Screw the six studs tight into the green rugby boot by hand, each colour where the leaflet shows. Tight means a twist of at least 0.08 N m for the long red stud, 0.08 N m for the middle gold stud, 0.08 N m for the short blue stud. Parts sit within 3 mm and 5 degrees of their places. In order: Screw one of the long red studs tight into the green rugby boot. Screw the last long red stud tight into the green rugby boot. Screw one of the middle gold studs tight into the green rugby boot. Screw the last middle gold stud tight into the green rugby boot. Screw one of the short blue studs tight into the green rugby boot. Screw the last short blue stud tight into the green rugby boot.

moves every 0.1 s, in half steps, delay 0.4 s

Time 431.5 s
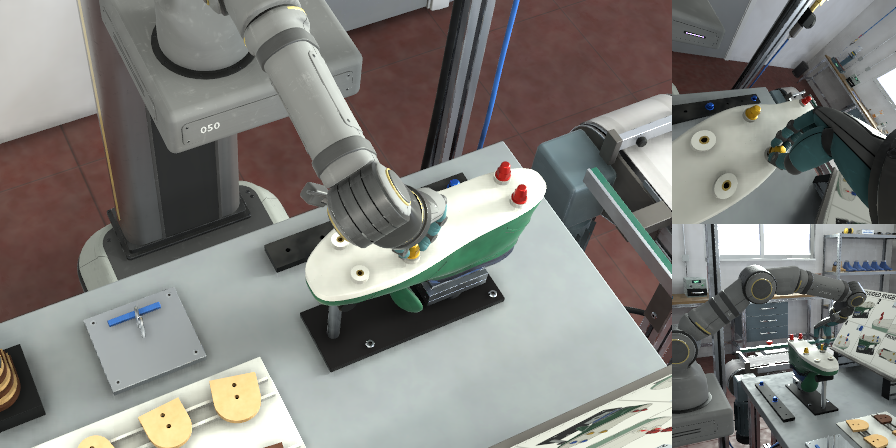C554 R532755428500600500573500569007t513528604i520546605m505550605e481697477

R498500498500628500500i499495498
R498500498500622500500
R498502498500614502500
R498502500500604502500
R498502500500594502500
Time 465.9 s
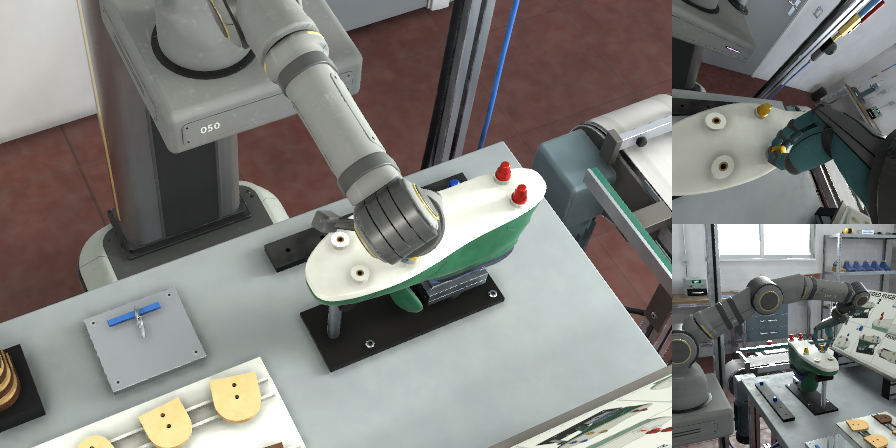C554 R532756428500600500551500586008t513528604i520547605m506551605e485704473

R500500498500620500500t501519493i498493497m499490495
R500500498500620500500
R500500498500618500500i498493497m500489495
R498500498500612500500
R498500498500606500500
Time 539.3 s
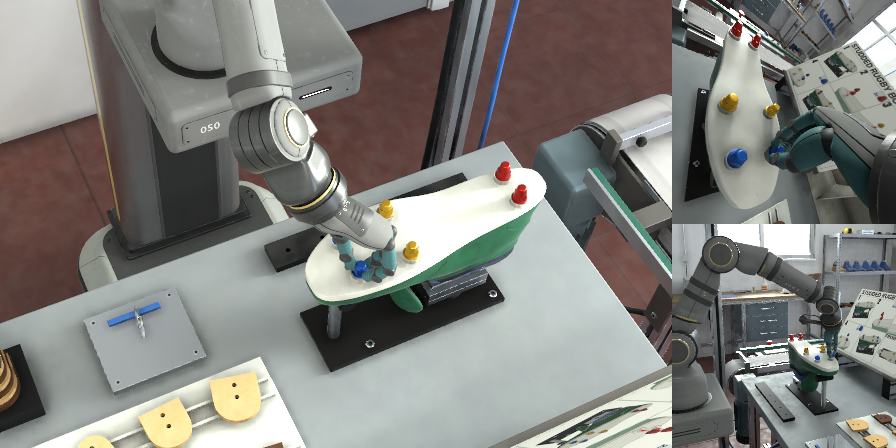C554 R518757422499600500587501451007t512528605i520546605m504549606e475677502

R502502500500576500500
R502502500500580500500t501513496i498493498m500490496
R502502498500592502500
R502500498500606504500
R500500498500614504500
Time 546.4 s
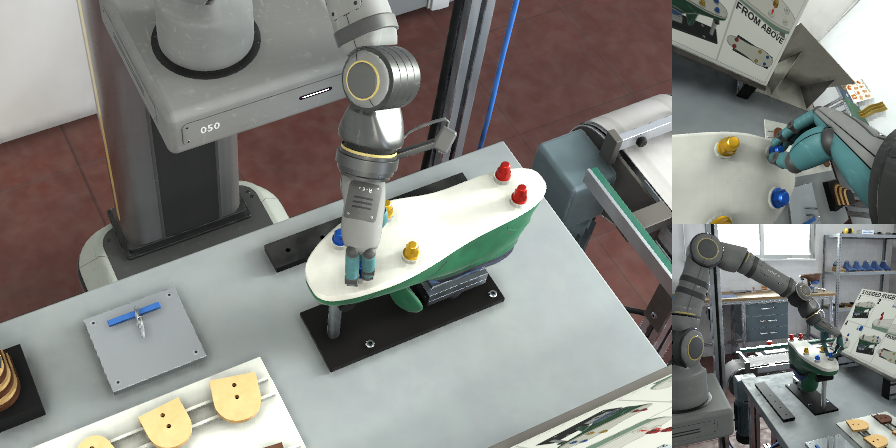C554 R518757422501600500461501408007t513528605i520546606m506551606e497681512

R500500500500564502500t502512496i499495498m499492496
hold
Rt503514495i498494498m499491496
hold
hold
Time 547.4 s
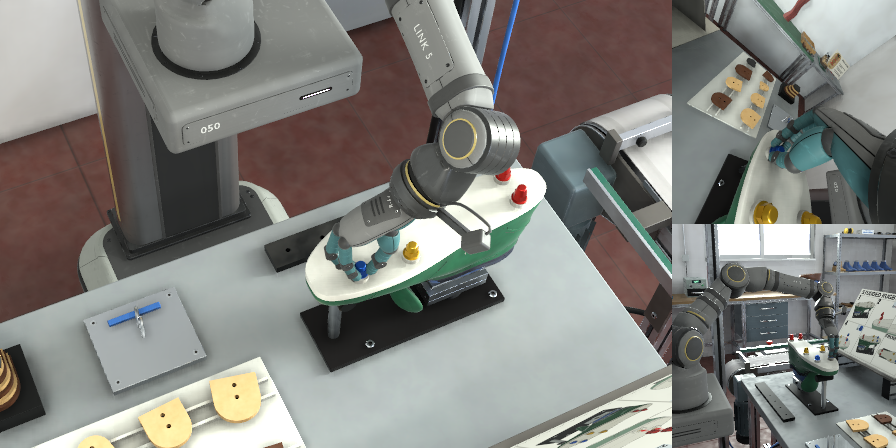C554 R518757421499600500401499485007t513529604i520546606m504550606e512698499

R498500500500404500500t499498500i500503500m500504500
R500498502500384500500t499494500i500509500m500505500
R500498500500378502500t499494500i499509500
R500500500500378502500t499497500i499506500m501502500
R500500500500382500500t500501500i500502500
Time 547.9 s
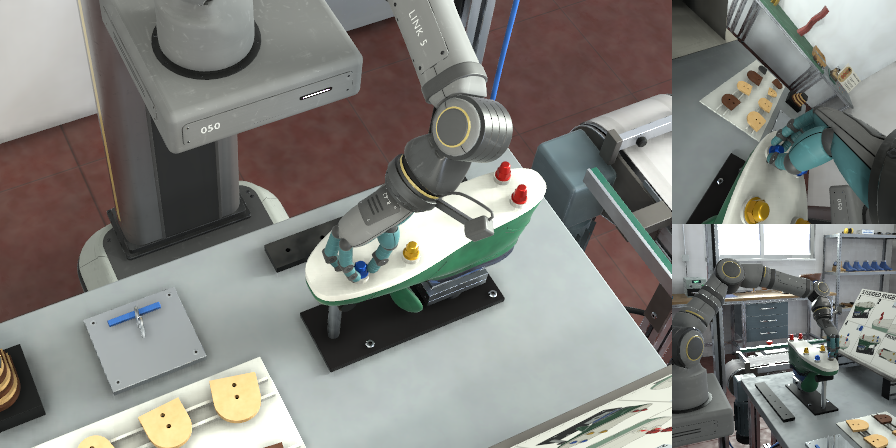C554 R518757422500600500409500458012t514525605i521549605m505553606e508690507

R500500500502390498500i500499500
R498500500500398498500t500501500
R498498500500406500500
R498496498498414500500
R498496498500420500500
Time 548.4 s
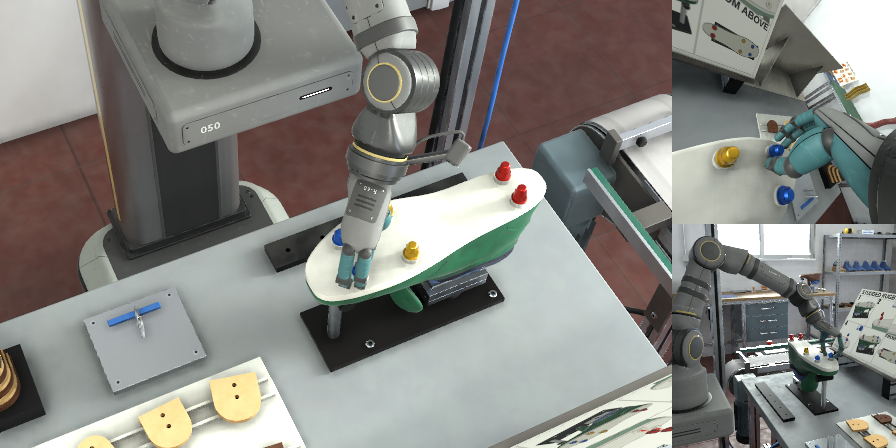C554 R518757422500600500480500402023t513521605i520557606m505557606e489677512

R498498498500420498500
R498498498500410498500
R500498498500400496500
R502496496500390496500
R502496496500384496500
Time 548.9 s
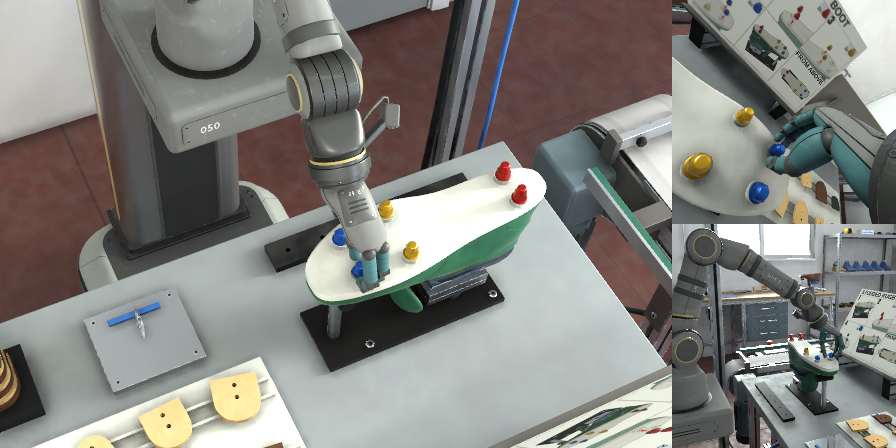C554 R518758422498600500549501413022t513522605i520556605m506557606e477675508

R500498498502380498500
R498500500502386498500
R496500500502422498500
R496500500502462498500
R498500500
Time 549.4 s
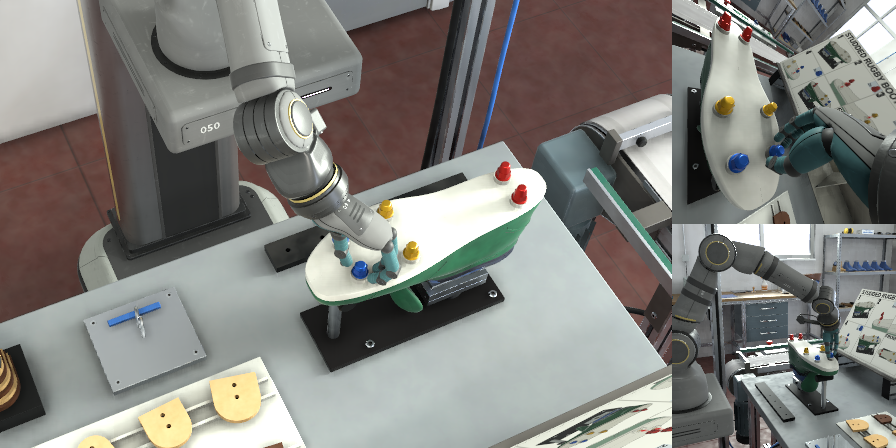C554 R518757422499600499597501476022t513522605i520556605m506557606e473681493

hold
hold
Rt500503500i500497500m500496500
Rt500506500i500494500m500494500
Rm500494500
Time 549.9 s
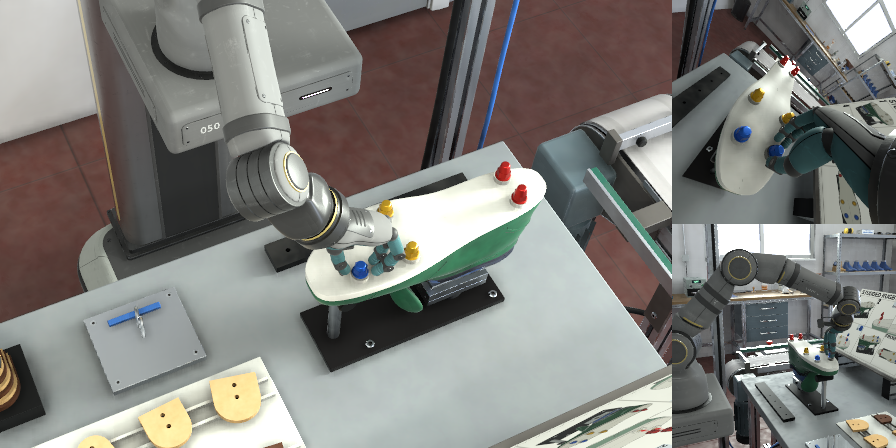C554 R518757422500600500598500521022t513522605i520556605m506557606e473686485

Rt500505500i500494500m500494500
Rt500502500i500494500m500498500
Rt500500499i500494500m500499499
Ri500493500
Rt500508498i499497498m500495498
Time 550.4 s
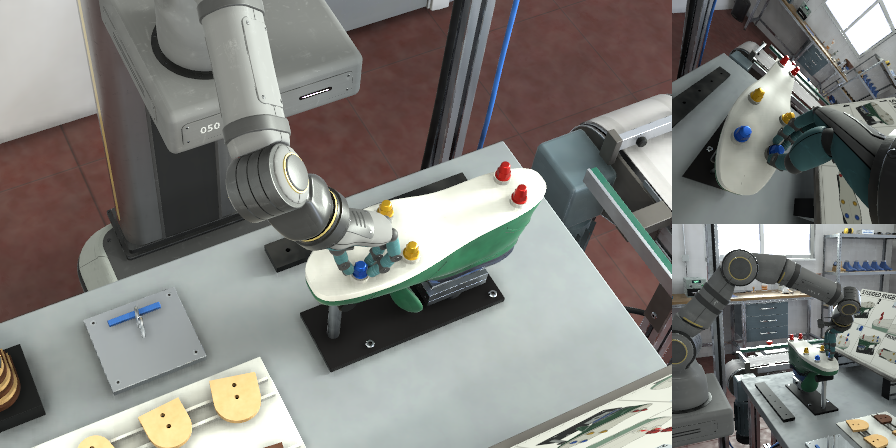C554 R518757422500600500598500521011t513527605i520550606m506551606e473686485

Rt501512497i498496498m500494498
Rt501514496i498496497m499493498
R498500500500508500500t500512497
R500500498500546500500i499495498
R502502498500588502500t501513496i499495498m500492497
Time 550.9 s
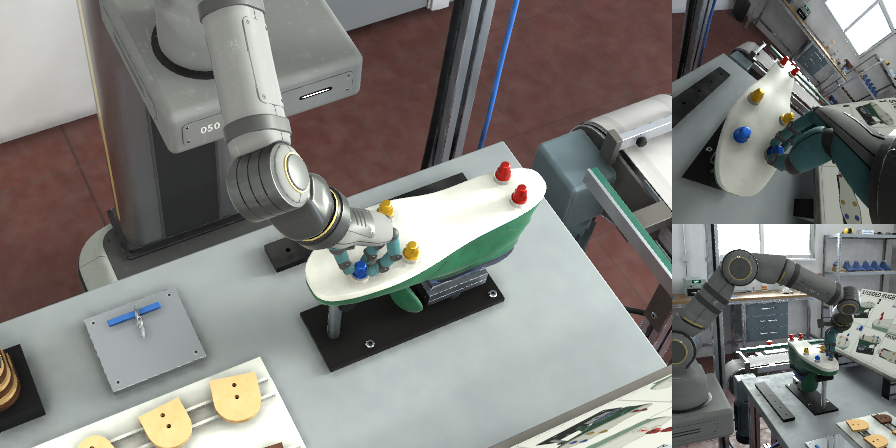C554 R518757422500600500598500521008t513527605i520547606m506550606e474686485

R502502498500616502500t501514495i499494498
R500502498500624500500t501515495
R500502500500614500500m499492496
R498502500500602500500
R498502500500592502500
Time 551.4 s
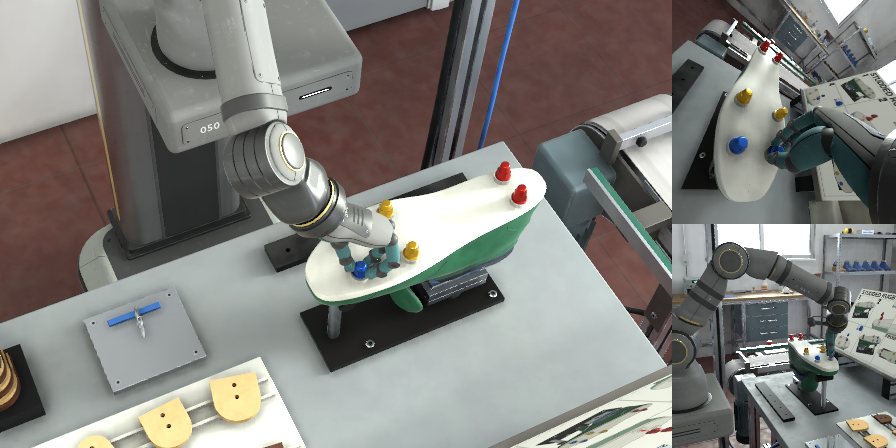C554 R518757422500600500597500476007t513528605i520546605m506550606e473680495

R500502498500586500500
R500502498500580500500e542500531
R500502498500578500500
R500502498500588502500
R498502498500600502500
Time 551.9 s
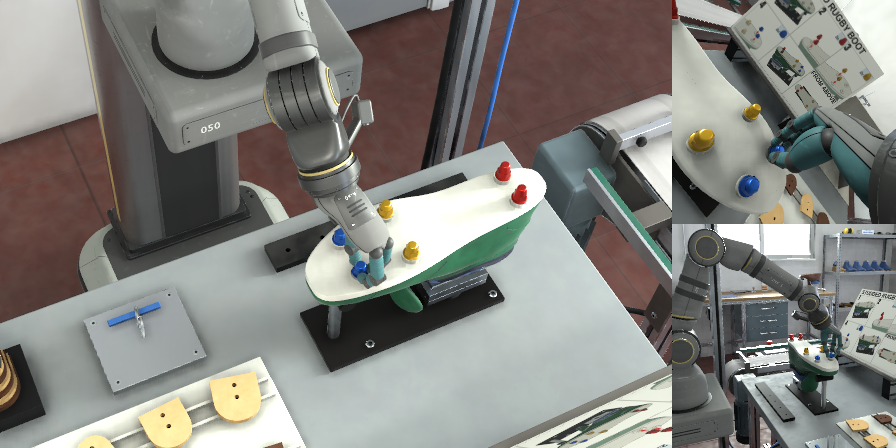C554 R518757422500600500549500413007t512529604i520546605m505551606e477675508

R498500498500612502500
R498500496500622502500
R498500496500628504500
R498500498500628504500
R496500498500628502500
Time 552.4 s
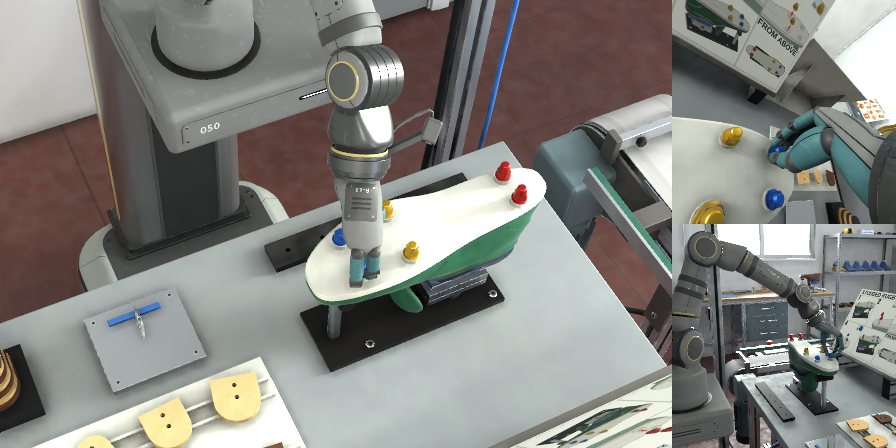C554 R518757422501600501478501402007t512529604i520546605m505551606e491678513

R496500498500628500500
R498500500500628500500
R498500500502628500500
R498502500502598500500
R498502500504554500500t503514496m500489496
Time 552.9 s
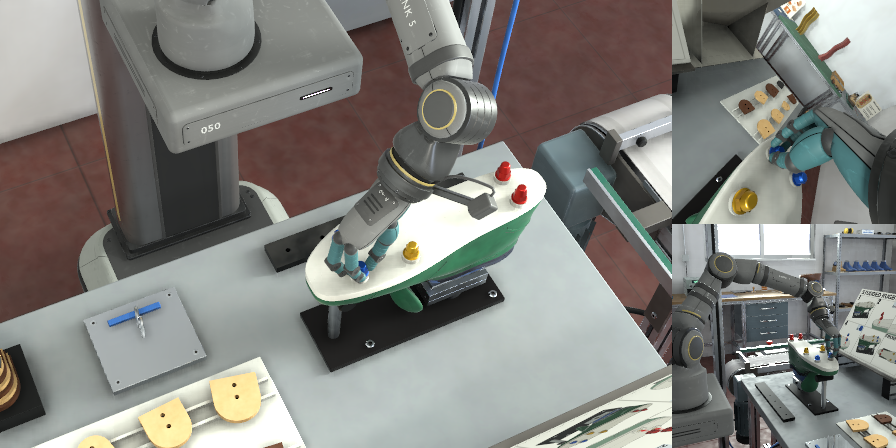C554 R518757421501600499406500467007t512529604i520546605m505551606e511695504

Rm500490496
R500502502502504500500
hold
hold
Rt503513495
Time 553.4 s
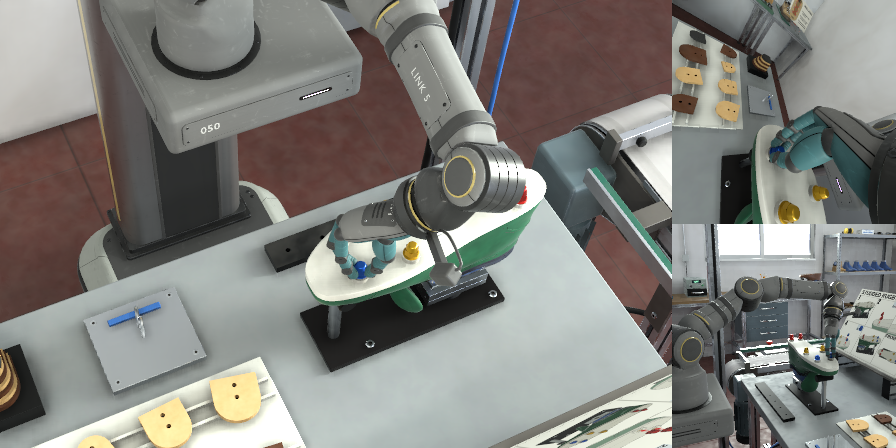C554 R518757421500600500405500531006t512529605i520545605m505551606e512709487

Rt501507498i499498499m500495498
R500502502502494500500t500499500i500501500m500501500
R500500504502482500500
R500500502500464500500t500499500i500502500m500502500
R500500502500432500500t500498500i500502500m500503500
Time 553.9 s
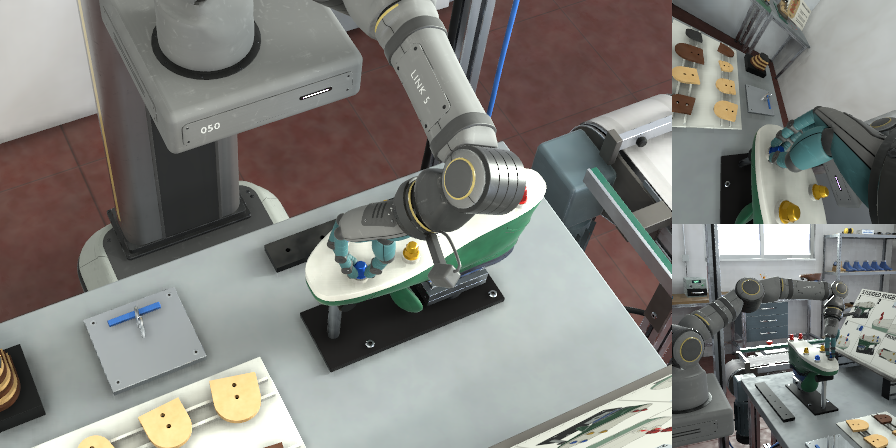C554 R518757421499600499405500531007t512529605i520546605m506551606e512709487

R500500502500400500500t500497500i500503500m500504500
R500498502502378500500t500493500i500509500m500506500
R500498502502370502500t500495500m500503500
R500498500500370502500t500498500i500505500
R500500502500370502500
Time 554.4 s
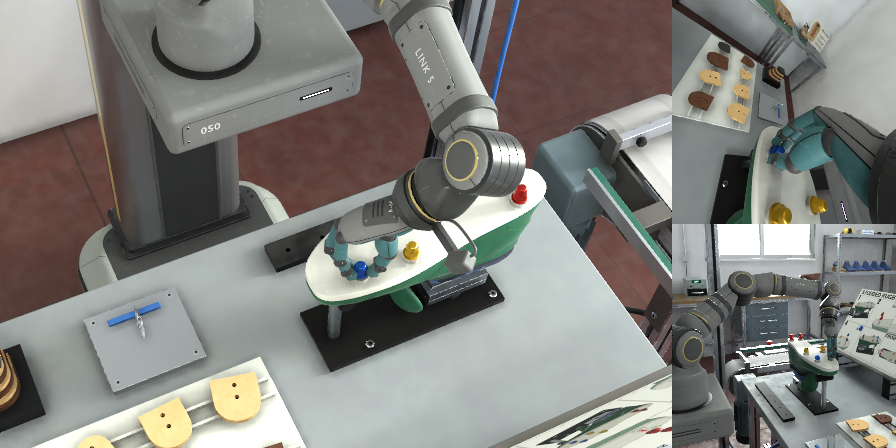C554 R518757421500600499400500494013t512525605i520549605m506554606e513701498

R500500502500370500500
R500502502502372500500
R500500500500384500500
R500498500500398500500
R498498500500408500500
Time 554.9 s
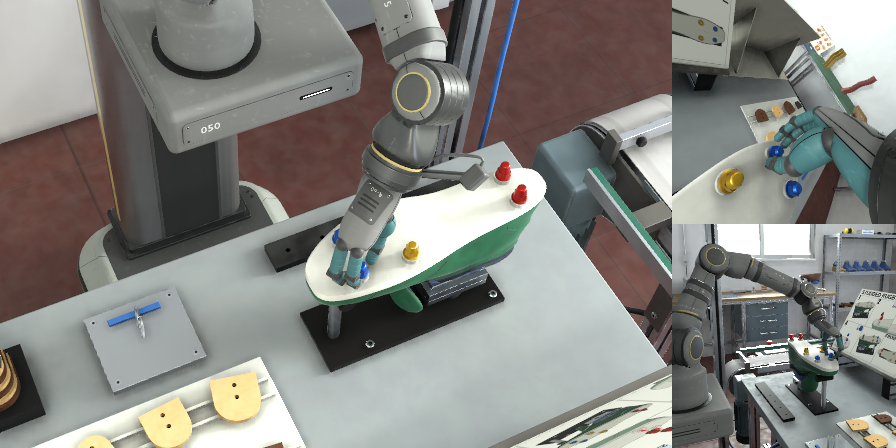C554 R518757422500600500453500412022t512521605i520556605m506557606e498681513

R496498498500412500500
R496498498498416500500
R498496498498416500500
R500496498500408498500
R502496498500394498500
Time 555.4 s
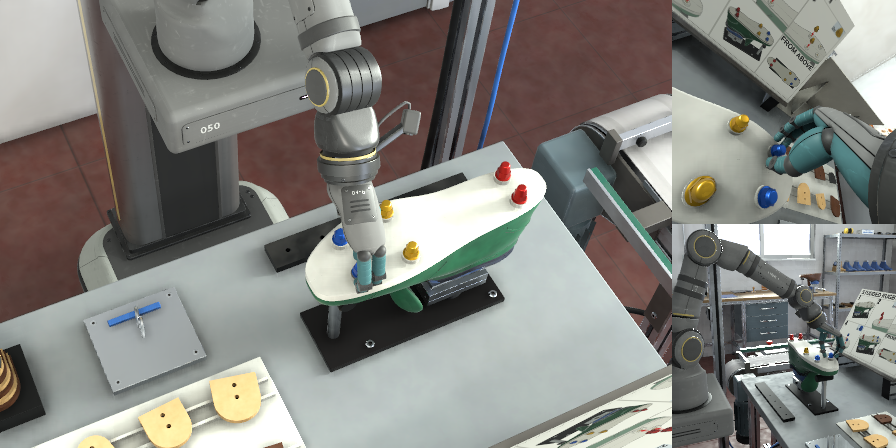C554 R518758422499600501532501405022t512522605i520556605m506557606e480675510

R502496496500382496500
R502498498500374496500
R500498498502370498500
R498500498502368498500
R498500498502370498500
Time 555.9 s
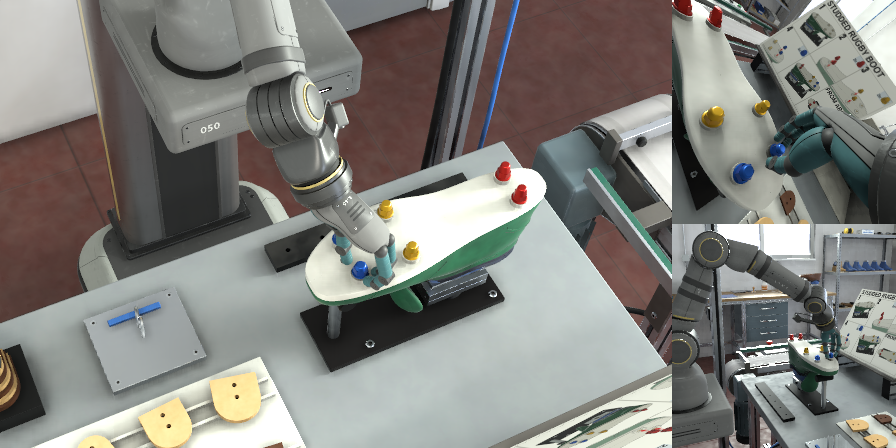C554 R518757422499600500588501453022t512522605i520556605m506557606e474678500

R498500500502372498500
R496500500500404500500
R496500500500448500500
hold
hold
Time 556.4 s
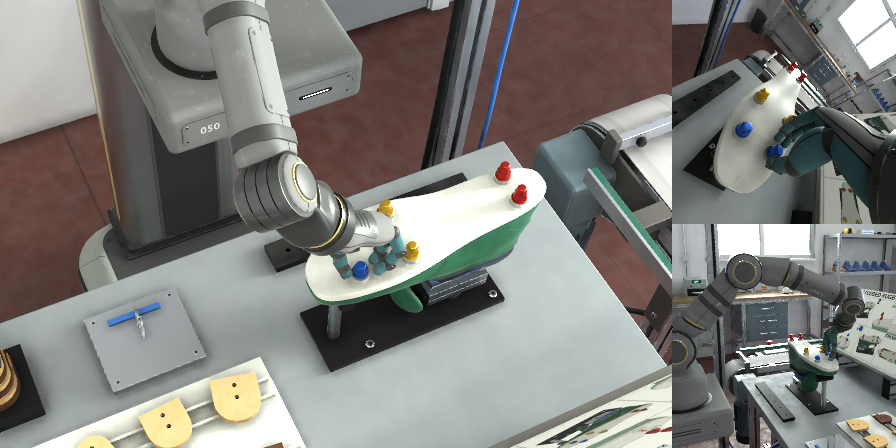C554 R518757422500600500586500551022t512522605i520556605m506557606e476693479

hold
Rt500504499i500499500m500498499
Rt500508499i500495500m500494499
Rm500494500
Ri499495500m500495500
Rt500499500i499495500m500495500
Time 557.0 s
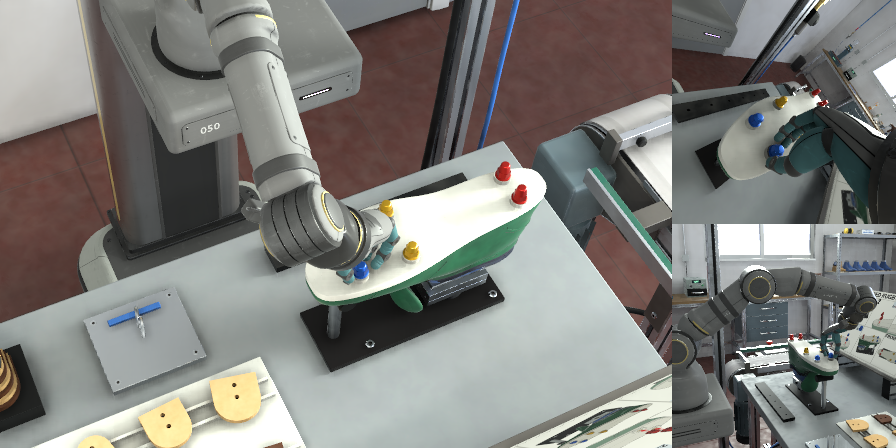C554 R518757422500600500572500569021t512522605i520556605m506557606e477698475

Ri500495500m500499500
Ri500494500
Rt501506499i500499499m500498499
Rt501509498i499499499m500496499
R500500500500528500500
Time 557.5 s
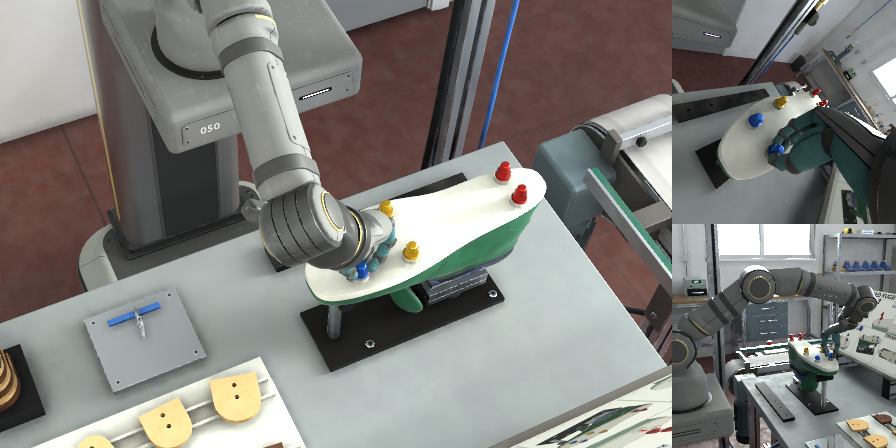C554 R518757422500600500572500569011t512526605i520549606m506550606e477698475

R500500500502570500500t501508498i499497499m499495498
R500500502502602500500t501509498i499496499m499495498e483426567
R500500500500616500500t501511497m499494498
R500500500500618500500t501512496i499496498m500494497
R500500500500618500500t501513496i499495498m500493497
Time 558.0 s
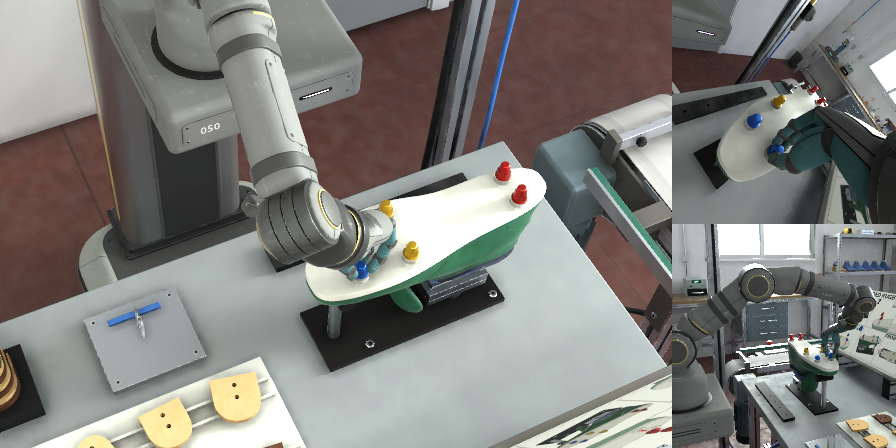C554 R518757422500600500583500555009t513527604i520548605m506550606e476694478

R500500500500616500500t501514495
R502500500500616502500
R500500500500608502500
R500500500500594500500
R500500500500584500500
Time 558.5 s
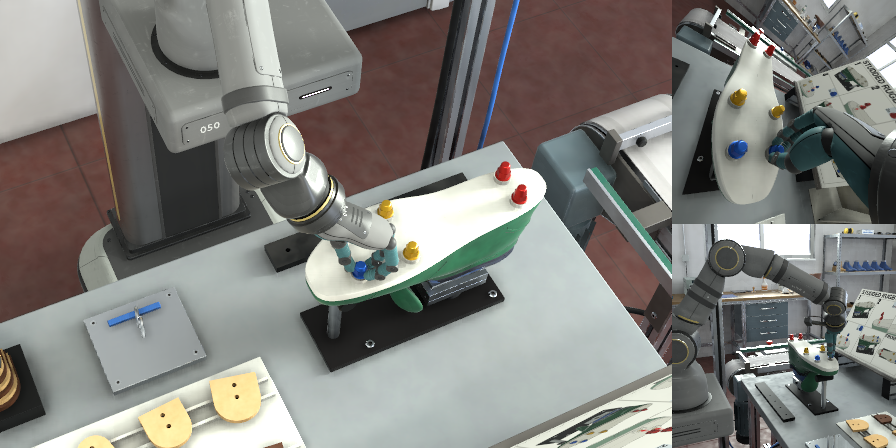C554 R518757422500600501594500466008t512528604i520548605m505550606e474679497

R502500500500580500500
R502502500500578502500
R502502500500578502500
R502502498500588502500
R502500498500602502500t502511496
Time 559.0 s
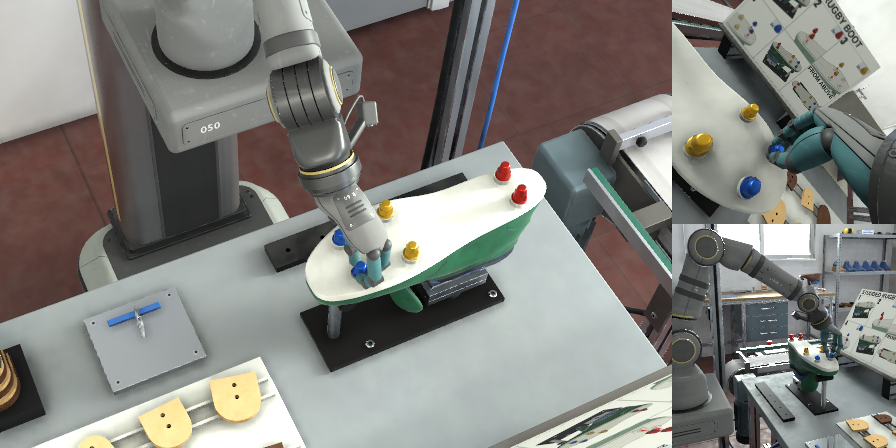C554 R518757422500600501544501410008t512529604i520548605m505551606e478675509

R500500498500614504500t501509497i499496498m500493497
R500500496498618504500
R500500496498618504500
R500498498500618502500
R500498498500618502500
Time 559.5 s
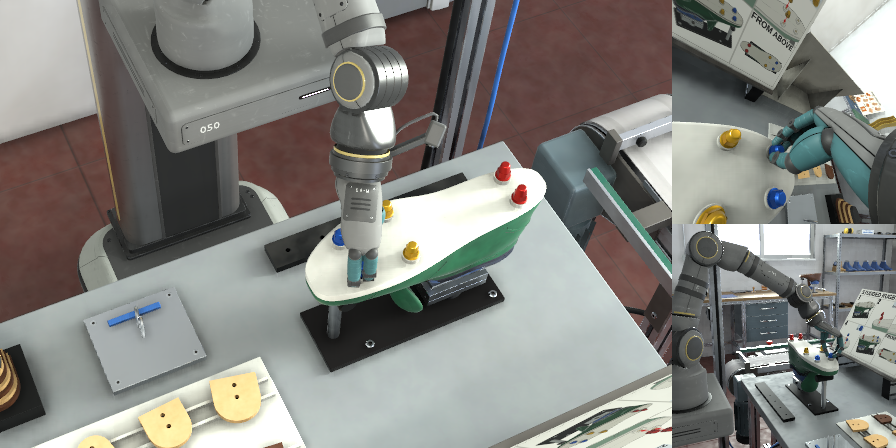C554 R518757422501600501472501404008t512529604i520548605m506551606e492678512

R500498498500616502500t502511497m499493497
R500500498500584502500t503512496m499492496
R500500500502542502500t503513496i500496499m499491496
hold
hold
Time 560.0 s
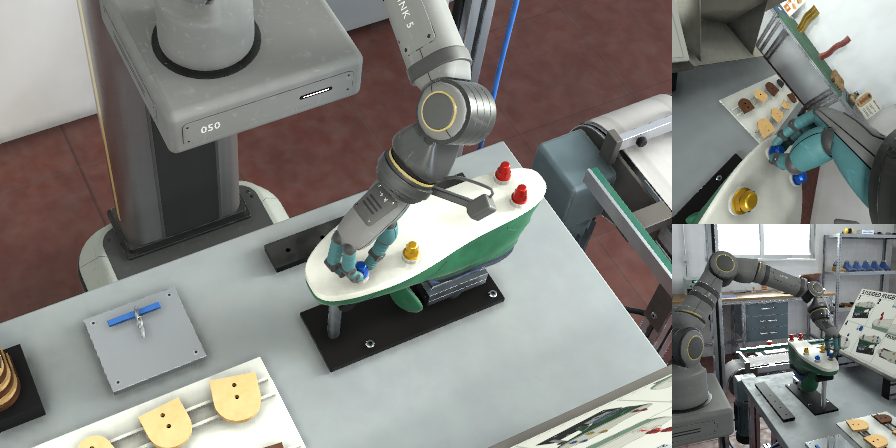C554 R518757421500600500406500466008t511528604i519548604m506551606e510694503

hold
Rt501508498i499498499m500494498
R498498502500496500500t500501500i500499500m500499500
R498500502500484500500t500499500i500501500m500501500
R498500502500466500500t500499500i500501500m500502500
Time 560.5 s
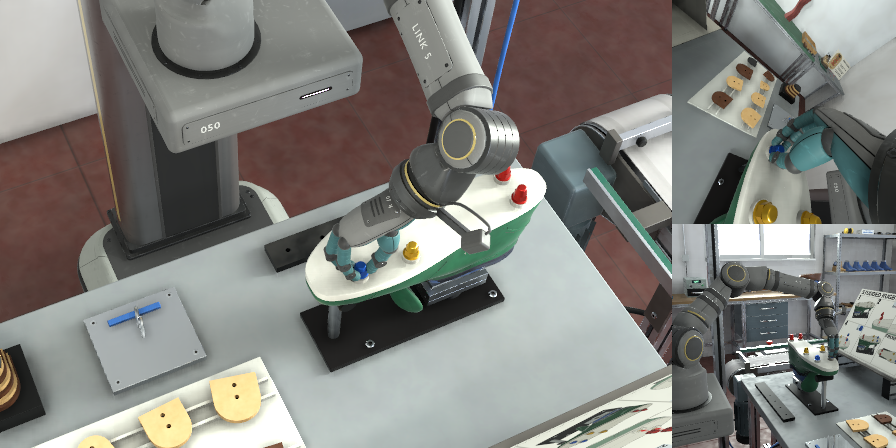C554 R518757422500600500401500484007t512529604i520547605m505551606e512698499

R498498502500434498500t500498500i500502500m500503500
R500498500500402498500t500498500i500503500m500503500
R498498500500382500500t500495500i500507500m500505500
R500500500500376500500
R500500500500376500500t500497500m500502500
R500500502500378498500t500499500
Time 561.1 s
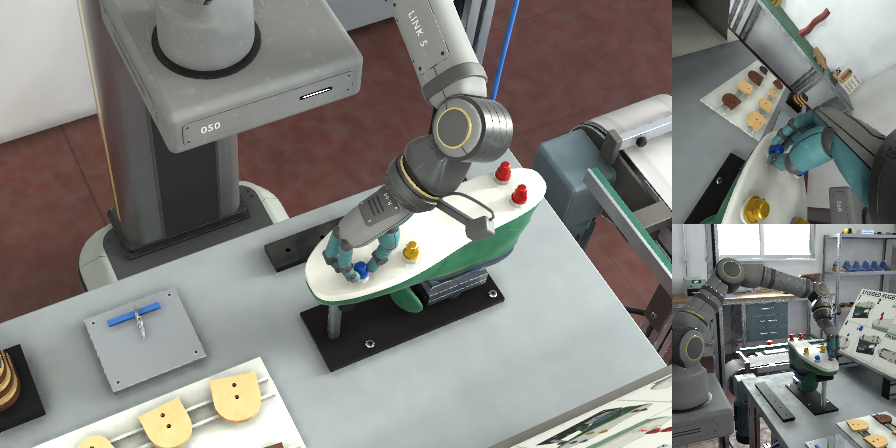C554 R518757422500600500410500457013t513526605i520550605m505553606e507690506

R498500502500390498500
R498498500500402498500
R498498498500412500500
R498496496500418500500
R496496496500420498500
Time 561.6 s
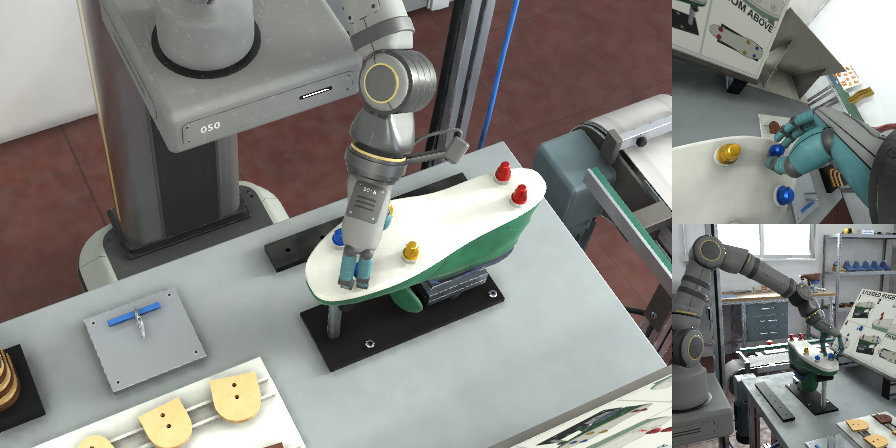C554 R518758422500600501485501401022t513522605i520556605m505557606e487677512

R498498496500418498500
R498498498500406496500
R500498498500392496500
R502496496502382496500
R502496496502378496500
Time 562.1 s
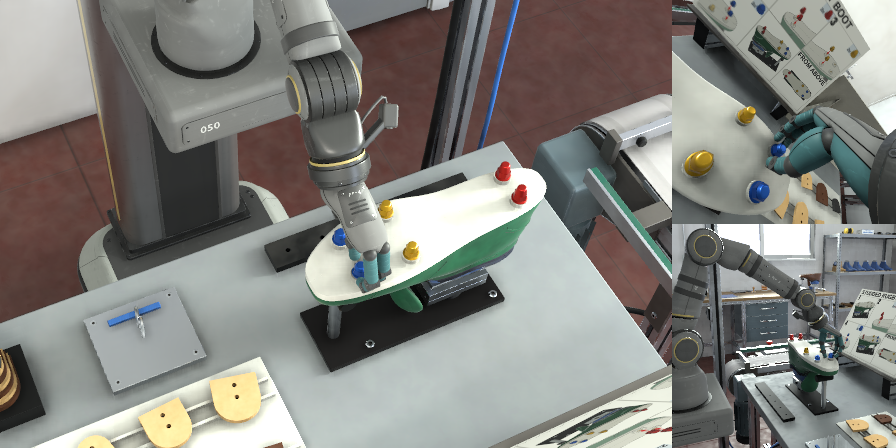C554 R518758422498600501551501414022t513522605i520556605m505557606e476675507

R500498498502376496500e504554410
R496498498502380496500
R496500500502416498500
R496500500502458498500
hold
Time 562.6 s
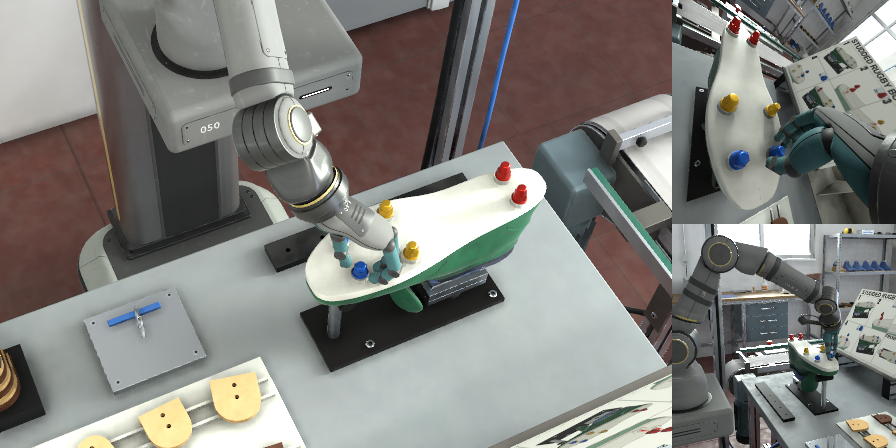C554 R518757422499600500599501484022t513522605i520556605m505557606e473682491

hold
hold
Rt500503500i500499500m500497499
Rt500506500i500496500m500494499
Rm500494500
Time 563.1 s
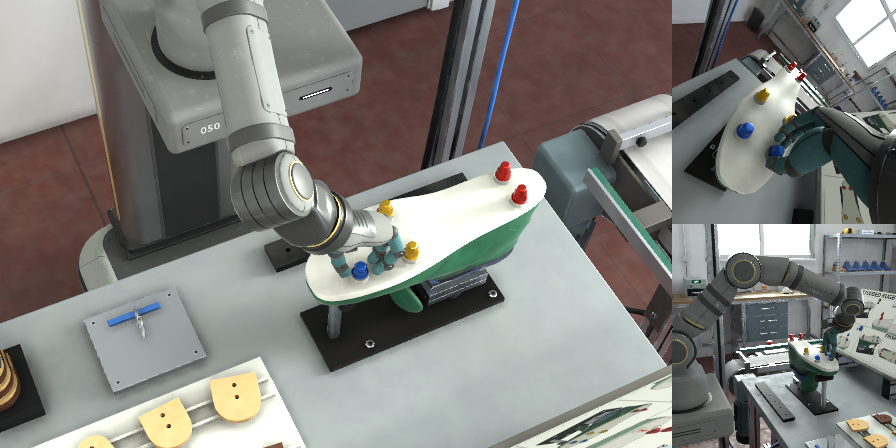C554 R518757422500600500595500531022t513522605i520556605m505557606e474688483

Rt500505500i500496500m500495500
Rt500505500i500496500m500495500
Rt500500499i500496500m500500499
R500500498i500495500m500500499
Rt500500499i499495500
Ri499495500
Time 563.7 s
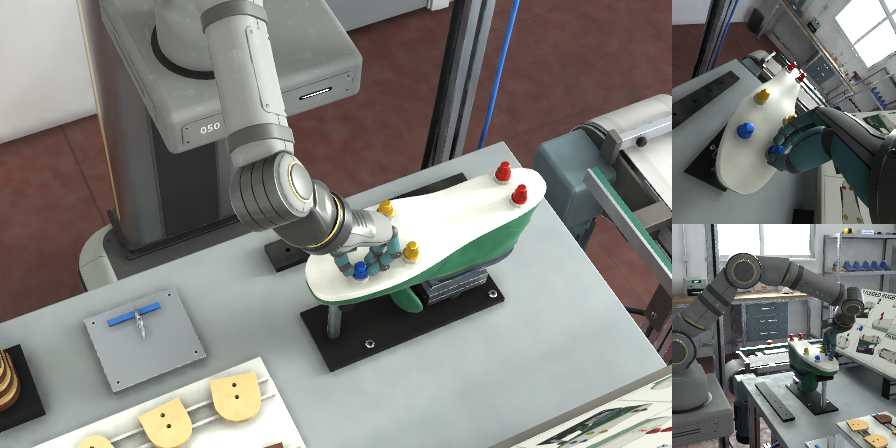C554 R518757422500600500595500531012t513527605i520552605m505551606e474688483

Rt500499500i500497500
Rt500504499i499498499m500499500
Rt501509498i499497498m500497499
R498500500500504500500t501511497i499496498m500496498
R500500500500540502500i499495498
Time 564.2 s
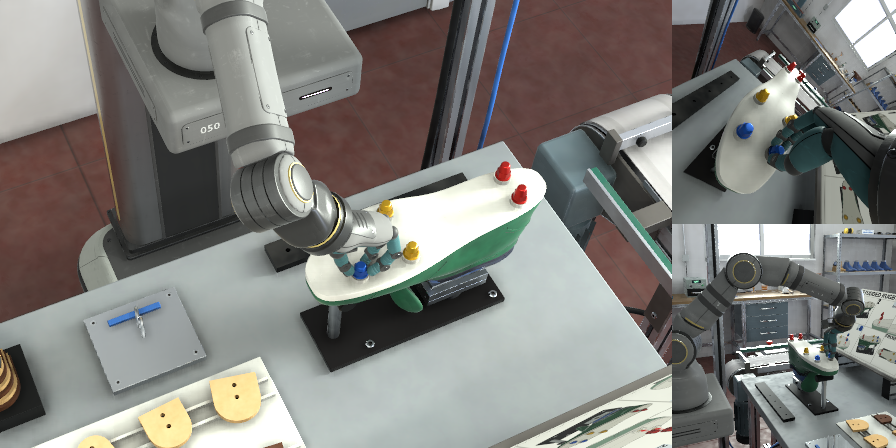C554 R518757422500600500595500531010t513526604i520547606m505551605e474688483

R502500500500584502500t500508498
R502498500500616500500m499495499
R500498498500626500500t500510497m499495498
R500500498500620500500t501511496m499494498
R498500498500614502500t502513496i499495498
R498500498498602502500t502512496m500493497
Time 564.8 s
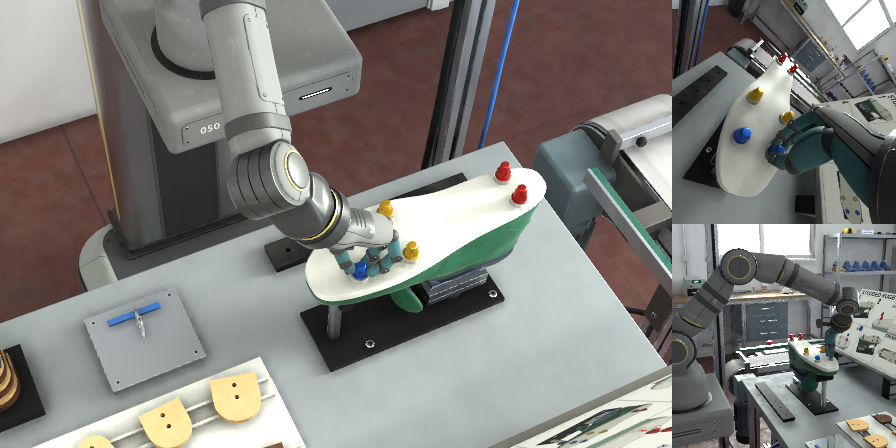C554 R518757422499600500600501499008t513528604i520546605m506551605e474682492

R498500498498592502500
R500500500498584500500e538496537
R500502500500582500500
R500502500500586500500
R500500498500590502500
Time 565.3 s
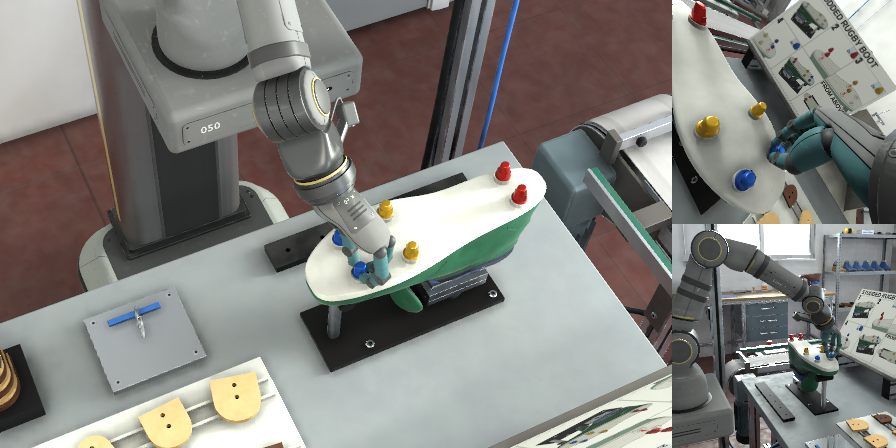C554 R518757422499600501560501420007t512529604i520546605m505551605e476675507

R498500498500602504500
R498500498500614504500
R498500498500624504500
R498498498500628504500
R498498498500628502500
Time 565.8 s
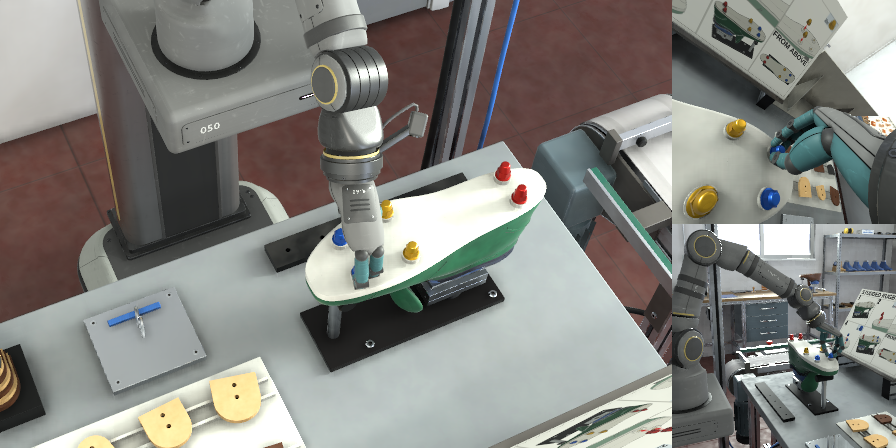C554 R518757422501600501496501400007t512529604i520546605m505552605e490677513

R496500498500628502500
R496500500500626502500
R498500500500626500500
R498500500500598500500
R498500502502554500500t503510497m499491496
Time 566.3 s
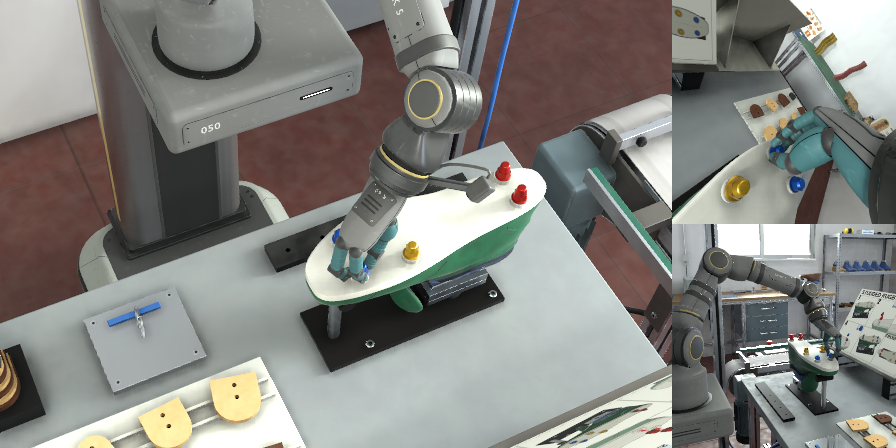C554 R518757421500600500414500449007t512529604i520546605m506552605e511693506

hold
Rt502508498i499496499m499492497
Rt501510497
Ri498495498
Rt500505498i499498499m500497498
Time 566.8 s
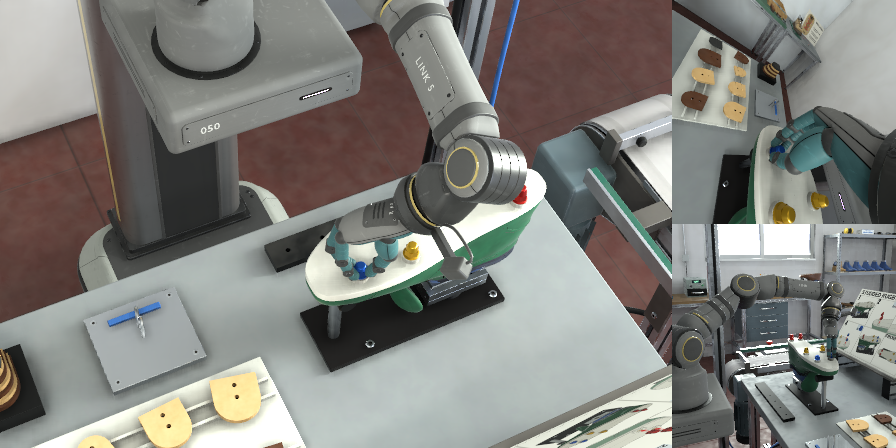C554 R518758421499600500402499520007t513529604i520546605m505551605e513708490

R502500502t500499500i500500499m500501500
R502500504500488500500i500501500
R500498504500474500500t500498500i500501500m500502500
R500498502500444498500t500498500i500502500m500503500
R500498500500410498500t500496500i500503500m500504500
R500498500500382500500t499495500i500508499m500504500
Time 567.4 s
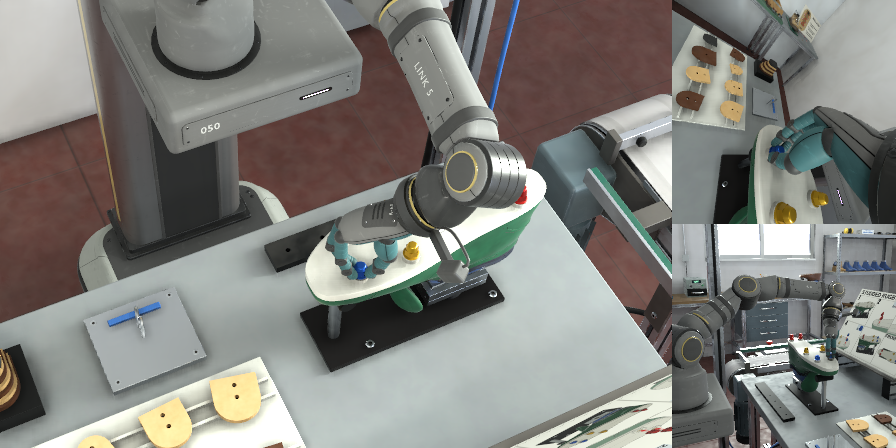C554 R518758421499600501402499521009t514527604i521547605m505551605e513707491

R498498500500370500500t499497500i500509499
R498500502500368500500i499506500m501502500
R498500500500368500500i499502500
R500502502500368500500
R500502502500368498500i500499500
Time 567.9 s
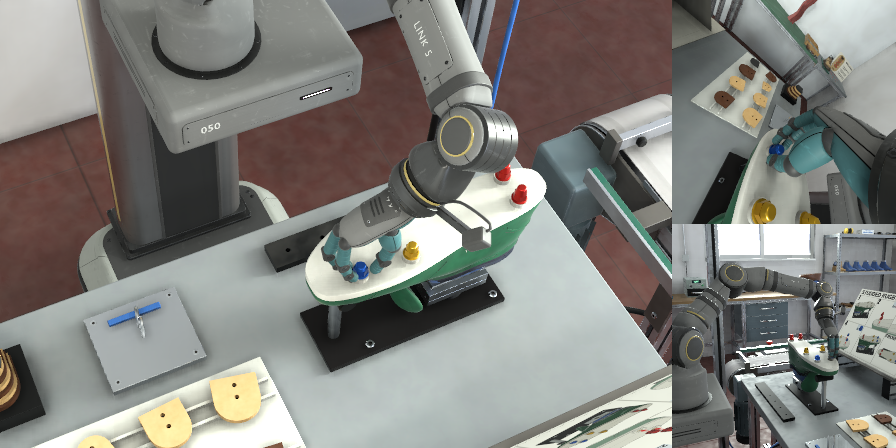C554 R518757422500600501407500462019t513523604i521554605m505556605e510692506

R500502502500378498500
R500498500498394498500
R500496500498410500500
R500496500498416500500
R498496498500418498500
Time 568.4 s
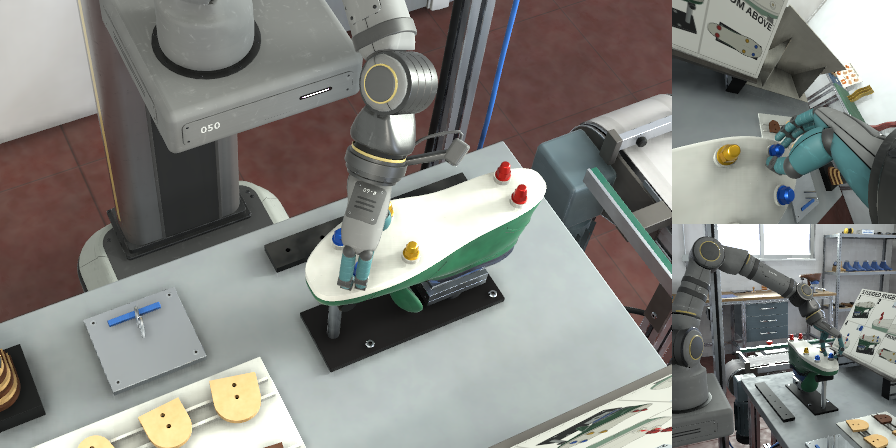C554 R518758422500600502485502401022t513522604i520557605m506557605e488677512

R498498498500418498500
R500498498500412498500
R502498500498396498500
R500498498500380496500
R500498498500372496500
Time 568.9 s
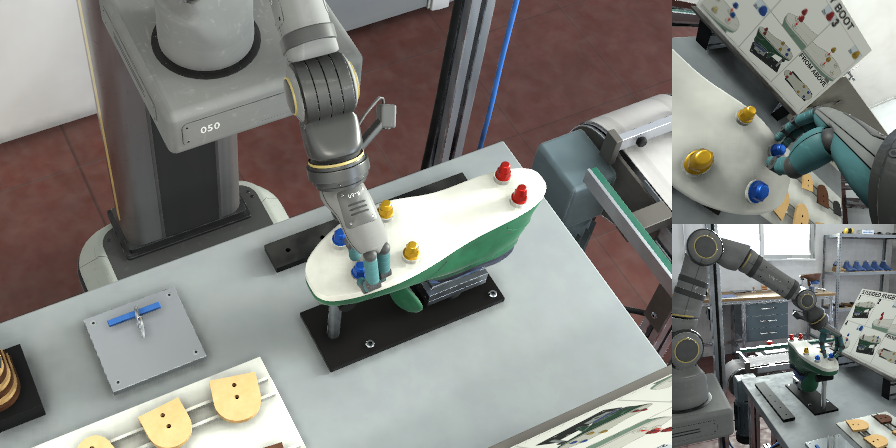C554 R518758422499600501552502415022t513522604i520557605m506557605e477675507

R498498498500370496500
R498500500500368498500
R496500500500368498500
R498502498500370500500
R498502498502384500500
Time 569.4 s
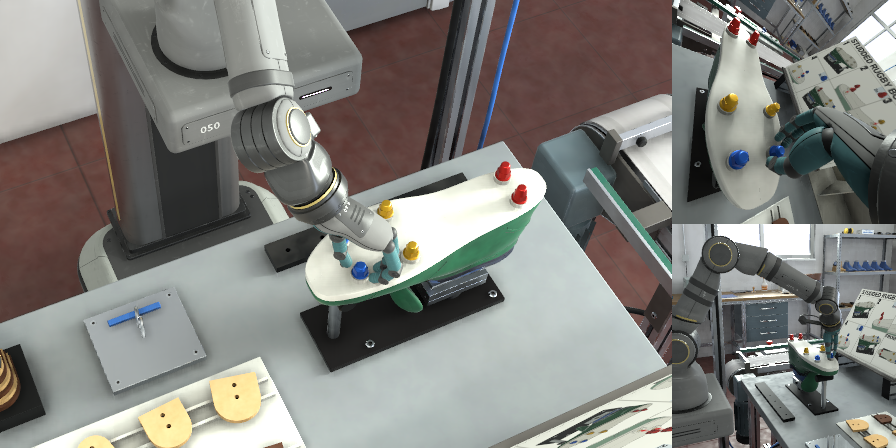C554 R518757422499600501599501485022t513522604i520557605m506557605e474683491

R498502500502426500500
R498502500502466500500
R498500502500492500500
hold
hold
